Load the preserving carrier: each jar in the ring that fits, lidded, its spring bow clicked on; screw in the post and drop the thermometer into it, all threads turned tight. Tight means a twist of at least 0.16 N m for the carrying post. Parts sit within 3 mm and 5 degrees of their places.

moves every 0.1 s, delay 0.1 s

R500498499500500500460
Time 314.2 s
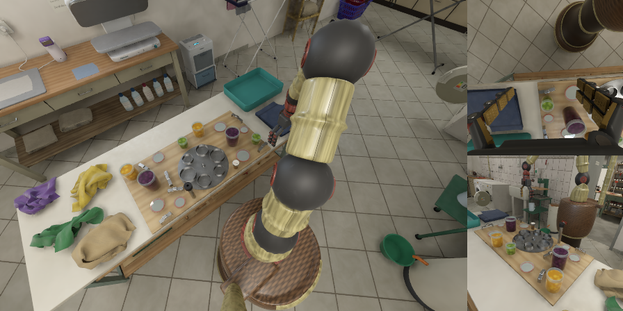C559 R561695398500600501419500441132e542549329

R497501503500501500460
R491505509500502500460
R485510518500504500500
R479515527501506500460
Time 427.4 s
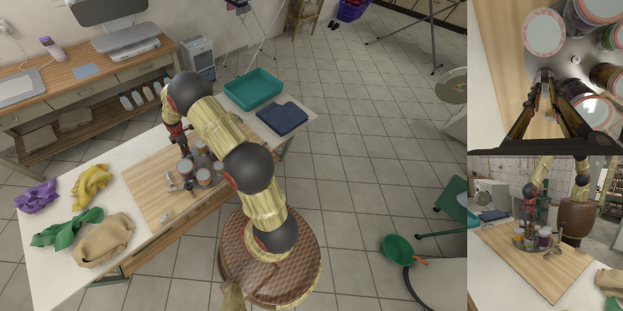C558 R428727397500600500562500421017e473580342

R502491499
R502488499
hold
R502494499
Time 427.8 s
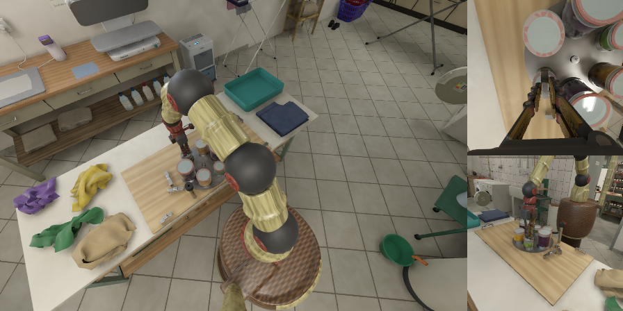C559 R429725395500600500562500421017e475578340

hold
R501497500
R501498500
R502501500
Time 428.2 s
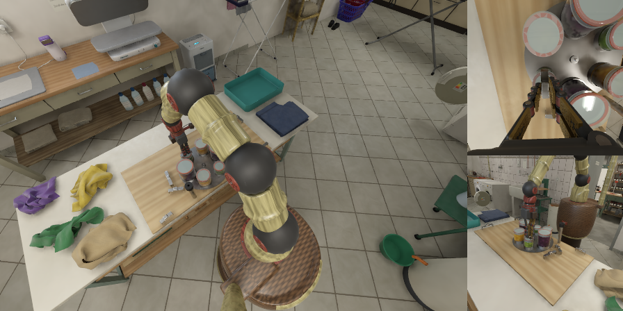C559 R429724395500600500562500421017e475577340

R502504500
R502503500
R501501500500500500515
R501500499
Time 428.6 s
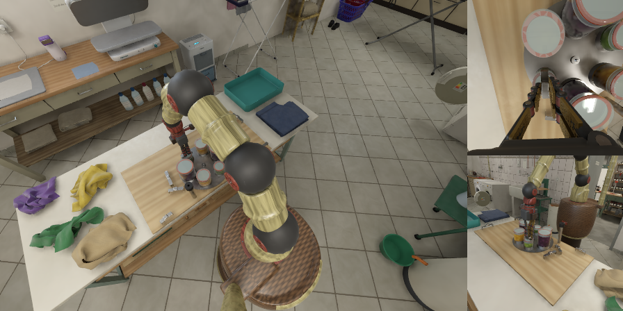C559 R429726396500600500562500421017e474579341

hold
hold
hold
hold
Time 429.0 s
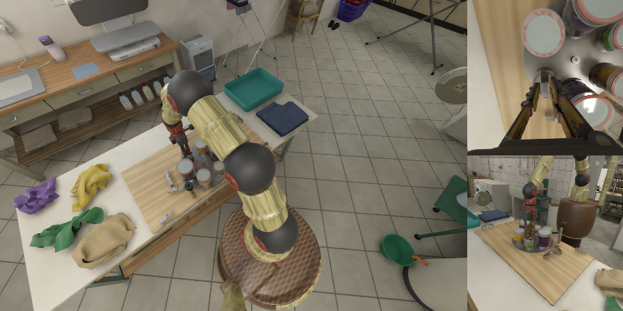C559 R429726396500600501562500421027e474579341

hold
hold
R501496500
R501487499
R500477498500498500508
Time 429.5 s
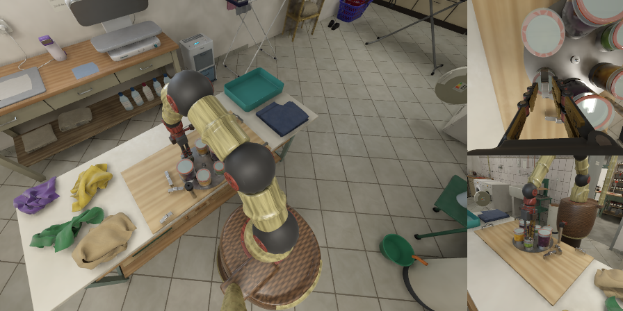C559 R429726395500600500562500421032e474578340

R498469495500494501500
R496467492500490500500
R494473489500487500500
R492483487500485500500
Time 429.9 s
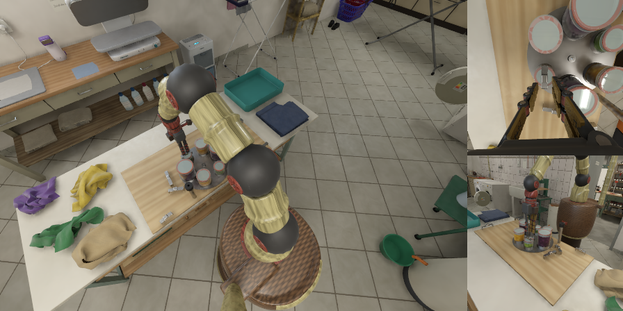C559 R427715394500600501568501427032e476572336

R492492486499483500500
R491495487499483500500
R491497486500483500500
R491498486500482500500
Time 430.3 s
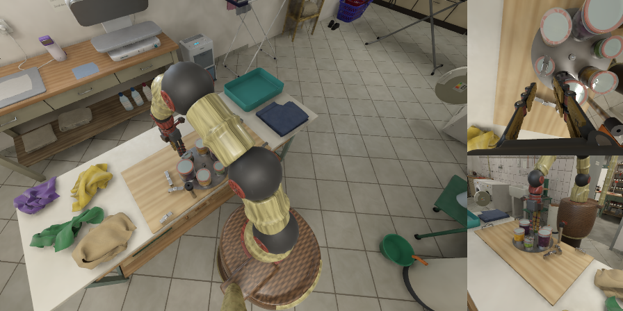C559 R423710388500600500584500446040e475569332

R492498485500482500500
R492499486500483500500
R492499486500483501500
R492499486499483501500
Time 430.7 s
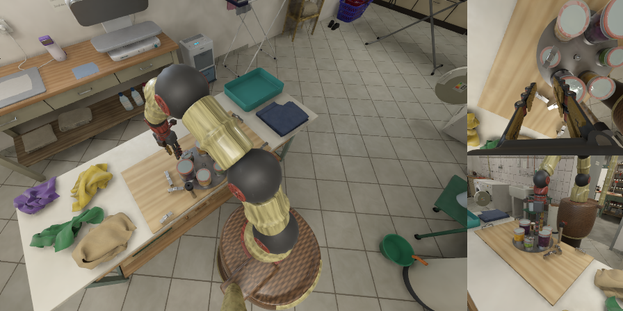C559 R419710382500600501595500470040e473568329

R491498486499483500500
R491497486500483500500
R491498485500482500500
R492499485500482500500
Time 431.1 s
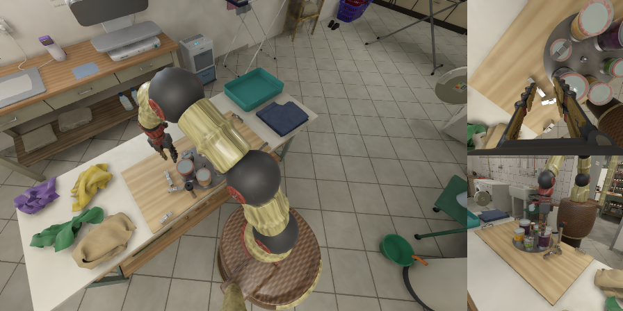C559 R414710376500600500600500496040e471568326

R491500486500483501500
R491503486500483501500
R492511487500484500500
R493520488500486500500
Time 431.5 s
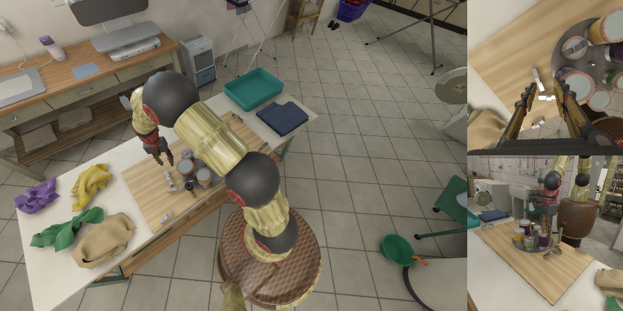C558 R410711370500600501597500523040e468568323

R494531489499486500500
R495539489499487501500
R496535491500490501500
R497524494501493501500
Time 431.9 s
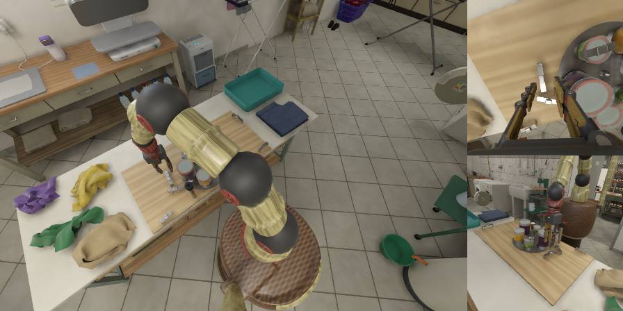C558 R406725365500600500590500543040e462576324

R499511496500496501500
hold
hold
R502498500
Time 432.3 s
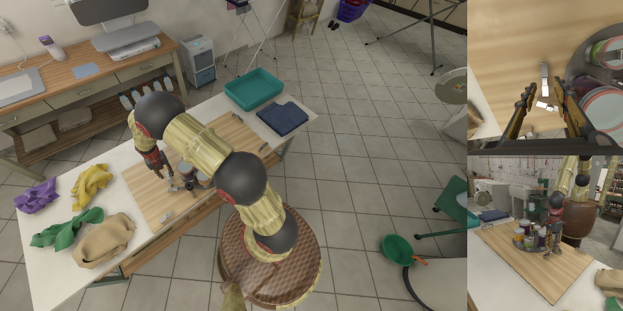C558 R405732363500600500587500549040e459580325

R501500500
R500504500
R500509500
R501512500
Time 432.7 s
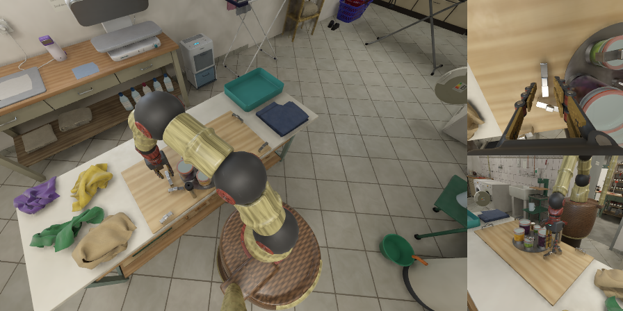C558 R405733363499600500587501549040e458581325

R501512500
R502509500
R502505499
R502502499
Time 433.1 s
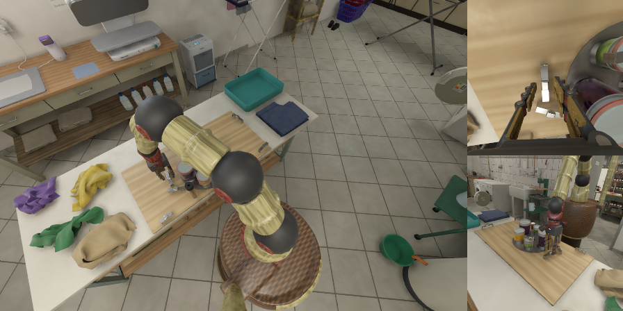C559 R405739363500600500587500549040e457585327

hold
R501498500
R501498500501500500468
hold
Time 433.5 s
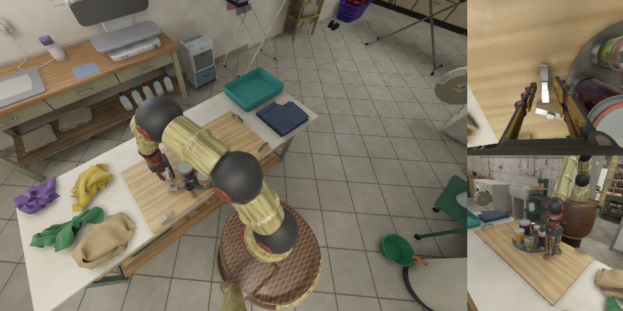C558 R405739363499600500587501549040e456586327

R501499500500500500500
R501499500
hold
hold
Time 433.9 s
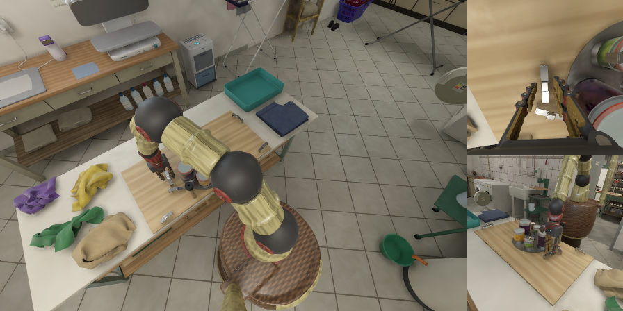C558 R405740363500600500587500549034e456586327

hold
hold
hold
hold
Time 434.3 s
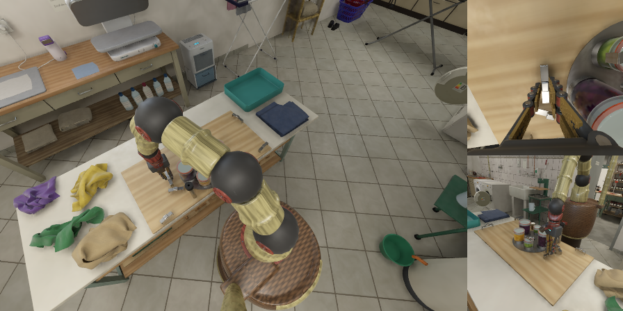C558 R405740363500600500587500549017e456586327

hold
hold
R503487500500502500500
R504476500500504500500
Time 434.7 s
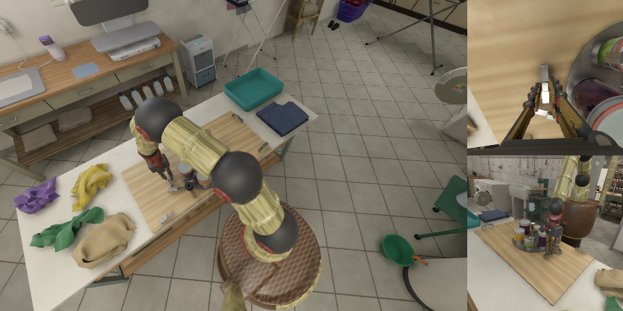C559 R405739363500600500587500549017e457585326

R507467501500508500500
R511465502500513500500
R512463503500516500500
R513464503499517500500
